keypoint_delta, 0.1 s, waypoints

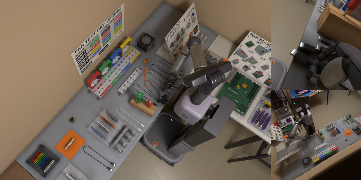R 298 1645 574, 19 95 -25, -81 0 -59, 0, tips 15 33 90, 16 44 92, 5 37 54, -8 34 49. Base. Camera 2443, 4 93 36, 100 -5 0

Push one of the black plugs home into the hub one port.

R492500511504501502497501497t501512493i502489493m500501499r500501499 B501500500
